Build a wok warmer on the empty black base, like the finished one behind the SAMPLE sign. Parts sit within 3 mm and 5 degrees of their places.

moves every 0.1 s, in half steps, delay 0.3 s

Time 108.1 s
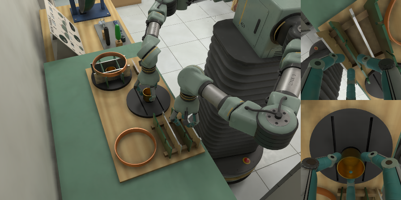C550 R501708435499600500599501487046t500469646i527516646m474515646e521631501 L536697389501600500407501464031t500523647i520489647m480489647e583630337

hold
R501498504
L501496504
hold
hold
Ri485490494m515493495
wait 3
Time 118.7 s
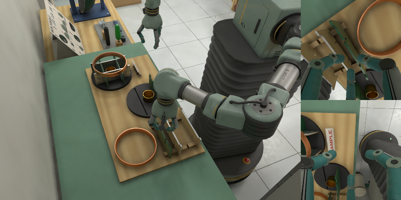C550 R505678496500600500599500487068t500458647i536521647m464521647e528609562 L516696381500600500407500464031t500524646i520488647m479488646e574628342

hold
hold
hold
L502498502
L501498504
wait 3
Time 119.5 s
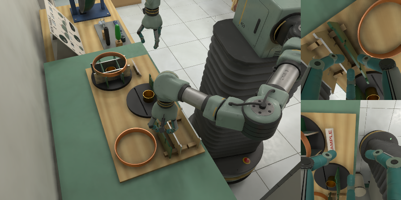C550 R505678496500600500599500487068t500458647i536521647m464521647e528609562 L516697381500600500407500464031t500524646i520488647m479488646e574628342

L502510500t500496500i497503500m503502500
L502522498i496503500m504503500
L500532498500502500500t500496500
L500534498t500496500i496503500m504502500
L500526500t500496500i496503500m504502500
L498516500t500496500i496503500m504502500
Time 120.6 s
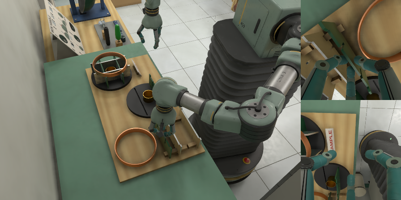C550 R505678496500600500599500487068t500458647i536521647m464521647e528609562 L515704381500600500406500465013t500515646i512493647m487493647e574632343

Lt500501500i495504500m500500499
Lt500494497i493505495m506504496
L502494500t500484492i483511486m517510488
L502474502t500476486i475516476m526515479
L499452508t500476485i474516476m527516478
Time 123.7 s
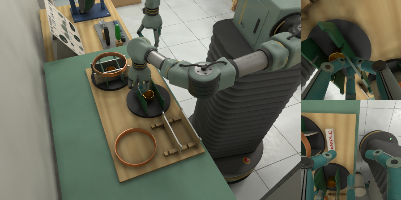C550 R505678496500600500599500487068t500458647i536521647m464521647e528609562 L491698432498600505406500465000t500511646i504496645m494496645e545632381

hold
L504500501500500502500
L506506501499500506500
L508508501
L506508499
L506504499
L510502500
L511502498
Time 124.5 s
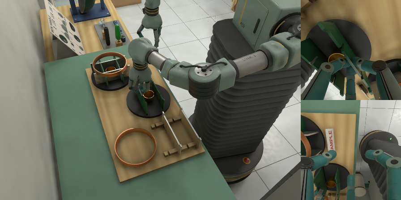C550 R505678496500600500599500487068t500458647i536521647m464521647e528609562 L492699432496600505406498465000t500511646i504496645m494496645e545633381

L507502493
L503504492
L501508496496500499500
L500510500494500497500
L501510504492500497500
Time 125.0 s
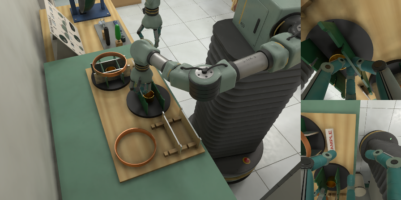C550 R505678496500600500599500487068t500458647i536521647m464521647e528609562 L493701432495600504406497465000t500511646i504496645m494496645e546634380

L501508506492500497500
hold
hold
hold
hold
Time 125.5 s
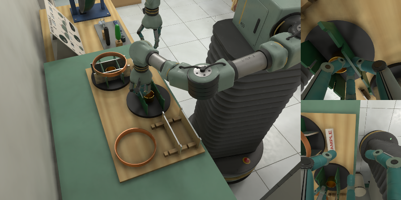C550 R505678496500600500599500487068t500458647i536521647m464521647e528609562 L492703432497600500406498465000t500511646i504496645m494496645e544634383

Lt500488494i486509490m514508491
L502496498t500499500i499500500m501500500
Lt500502500i501499500m499499500
L502490498t500503500i502499500m498499500
L502474498t500503499i503499499m497499499
L504450499t500508500i510495500m493496500
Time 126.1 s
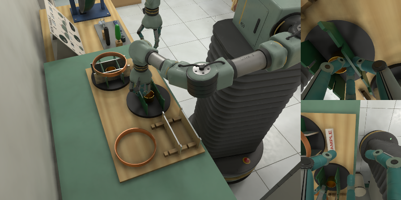C550 R505678496500600500599500487068t500458647i536521647m464521647e528609562 L492703432498600500406498465003t500513647i506495646m493495646e544634384

L510420490t500511500i512494500m490495501
L520404477t500507501i511495501m490495502
L540422446
L559456419
L573490397500500498500i502499500m498499500
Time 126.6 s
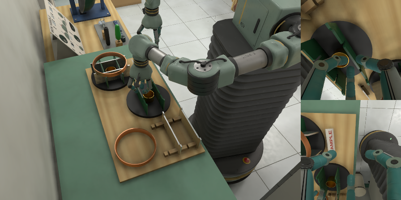C550 R505678496500600500599500487068t500458647i536521647m464521647e528609562 L493693431497600500406497465025t500524646i516490646m484490646e544628381

L578506390
L581514388
L583514389501500496500
L582514391
L582516391
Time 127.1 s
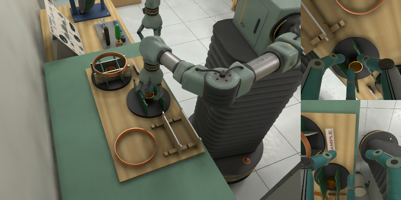C550 R505678496500600500599500487068t500458647i536521647m464521647e528609562 L506689412498600500406498465030t500524647i520488646m480488646e556625361

L580522392
L575530397498498498500
L556538427
L532542459
L513532486
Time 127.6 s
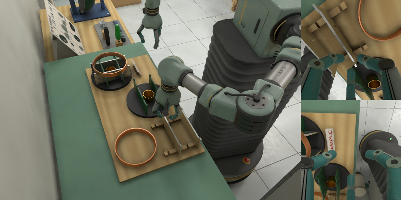C550 R505678496500600500599500487068t500458647i536521647m464521647e528609562 L522693390499600500406499465031t500524647i520488646m480488646e574626342

L505518497
L502504500500500500500
hold
hold
hold
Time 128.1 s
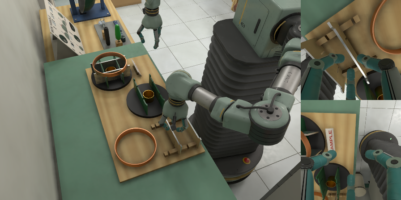C550 R505678496500600500599500487068t500458647i536521647m464521647e528609562 L526699385500600500407500464031t500523647i520488646m480488646e579629339

hold
L502498502
L499498504
hold
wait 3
L502510500t500494500i496503500m504502500
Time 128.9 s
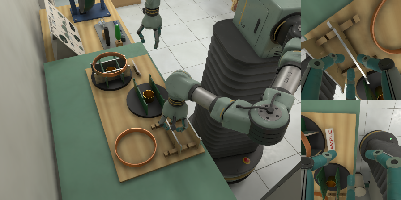C550 R505678496500600500599500487068t500458647i536521647m464521647e528609562 L525699385500600500407500464031t500524647i520488646m480488646e578629339

L502522500
L502532498t500494500m504502500
L500532498t500494500i496502500m504503500
L500524498t500494500i496502500m504503500
L500514500t500494500i496502500m504503500
L500506500t500494500i496502500m504502500
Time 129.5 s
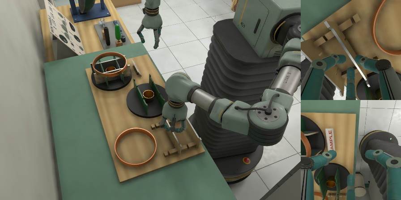C550 R505678496500600500599500487068t500458647i536521647m464521647e528609562 L525703385500600500407500464021t500517647i517491646m484490646e578632340

Lt500494500i496503500m504502500
Lt500500499i496503500m499500500
Li495503500m499500500
Li495504499
Li494504499
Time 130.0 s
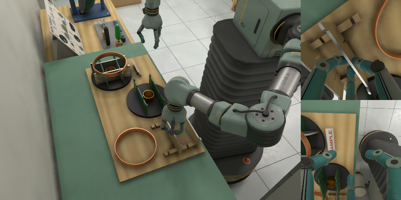C550 R505678496500600500599500487068t500458647i536521647m464521647e528609562 L525706385500600500407500464009t500510648i512492647m488492647e578633340

Li494504499
L502494502t500491496i489507493m511507494
L502478502t500482490i479513483m522513485
L502458502t500475484i473518474m528517477
L502438500i476517478m525515480
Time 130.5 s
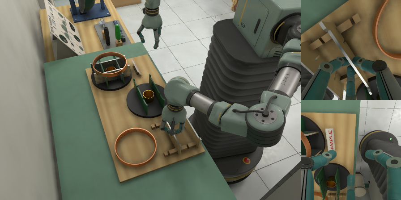C550 R505678496500600500599500487068t500458647i536521647m464521647e528609562 L525706385500600500407500464008t500513647i506495648m487492647e578633340

L502426500500502500500
L502424500500514500500i476517478m524514481
L502428502500530500500t500477486
L499434508500542500500
L497438516500548500500
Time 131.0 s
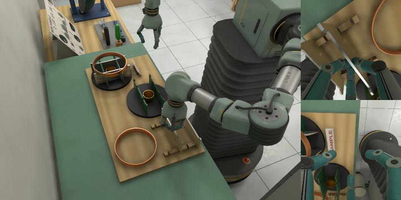C550 R505678496500600500599500487068t500458647i536521647m464521647e528609562 L525697385500600500406500465000t500511646i503496645m493496644e578627339

L491448527500550500500
L485458538500550500500
L479470551500548498500
L472478564500548500500
L467484573500548500500
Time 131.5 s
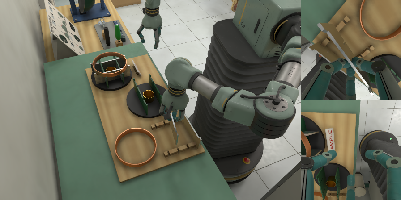C550 R505678496500600500599500487068t500458647i536521647m464521647e528609562 L524685387499600500400499494000t500510646i503495645m493495644e576619341

L466486579500548500500
L465486581500548500500
L465484581500548500500
L465484581500550502500
L465486581500550502500
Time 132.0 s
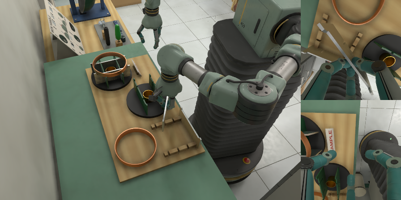C550 R505678496500600500599500487068t500458647i536521647m464521647e528609562 L518682400500600500404500527000t500510646i503495645m493495644e565616350

L465486581500550502500
L465486581500548500500
L465486581502548500500
L465486581502548500500
L463486581502550502500
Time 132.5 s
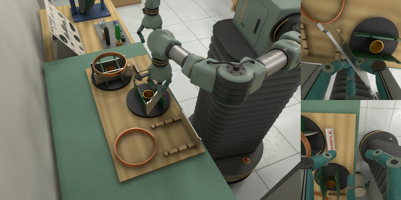C550 R505678496500600500599500487068t500458647i536521647m464521647e528609562 L510679417500600500419500558000t500510646i503495645m493495644e554613364

L466484579500550502500
L468486576500548502500
L472492568500546500500
L475514561500540500500
L479536551500530500500
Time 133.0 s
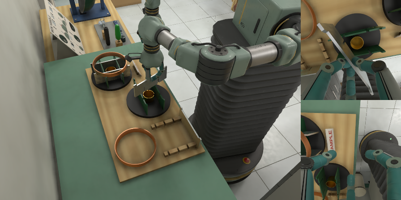C550 R505678496500600500599500487068t500458647i536521647m464521647e528609562 L502677433500600500443500582000t500510646i503495645m493495644e546610380

L486550534
L493552517502508502500
L499536506
hold
hold
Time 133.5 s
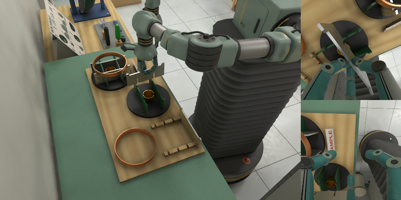C550 R505678497500600500599500487068t500458647i536521647m464521647e528609562 L497683444501600500463500593000t500510646i503495645m493495644e541614390

L504498499500500500500
hold
hold
L503502494502504500500
L505510493504508503500
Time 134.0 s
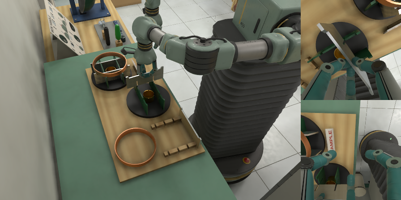C550 R505678496500600500599500487068t500458647i536521647m464521647e528609562 L497686445500600500464500593000t500510646i503495645m493495644e541616390

L505522493
L505532495
L503540496
L502544498
L502546498
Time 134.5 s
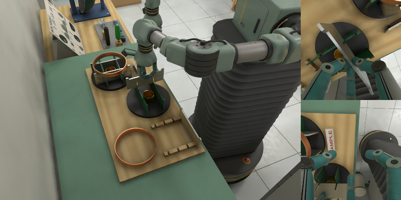C550 R505678496500600500599500487068t500458647i536521647m464521647e528609562 L498690444499600502467498595000t500510646i503495645m493495644e542618389

L504544501
L504540499e499538506
L504534499
L502524498
L502516498
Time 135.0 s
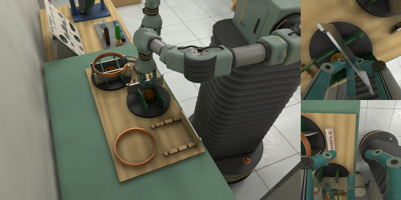C550 R505678496500600500599500487068t500458647i536521647m464521647e528609562 L498699444499600502467498595000t500510646i503495645m493495644e541625389

hold
hold
hold
Lt500488494i487509490m513508492
Lt500499500i499500500m501500500
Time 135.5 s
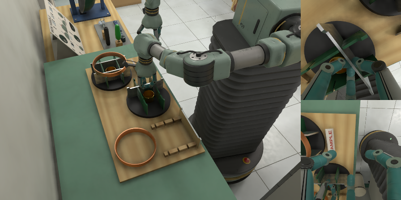C550 R505678496500600500599500487068t500458647i536521647m464521647e528609562 L497703444499600502468498595000t500510646i503495645m493495644e542628389

L502496498t500502500i501499500m499499500
L502492498t500503500i502499500m498499500
L502472498t500503499i503499499m497499499
L502450498t500508499i510495500m493496500
L504434501500488500500t500510500i514494501m491495502
L506430499500476500500t500508500
L507436497500464500500t500504501i508498501m495497502
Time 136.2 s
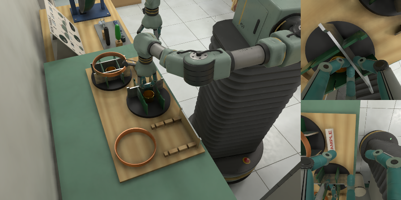C550 R505679496500600500599500487068t500458647i536521647m464521647e528609562 L497700444499600502468498595010t500516646i507493645m489493644e541626389

L508446491500456500500m497499501
L517460483500452500500i502500500
L528472470498450498500
L540484458500450498500
L550494448500450498500m499499500
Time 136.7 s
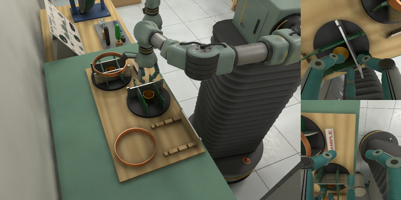C550 R505678497500600500599500487068t500458647i536521647m464521647e528609562 L498688443498600501447498584029t500524647i520488647m481489647e542619387

L557502439500450500500
L562506434500452500500
L565508432500452500500
L567508433500450498500
Re497502495 L569508431498450498500e545526429
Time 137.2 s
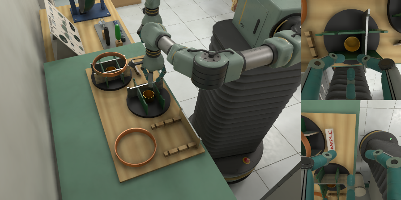C550 R505678496500600500599500487068t500458647i536521647m464521647e528609562 L507687433498600501421498561031t500524647i520488646m480488647e547619374

L567508431498450498500e549524429
L567508431500450498500
L567510431500450498500
L567508433500450498500
L567508433500450500500
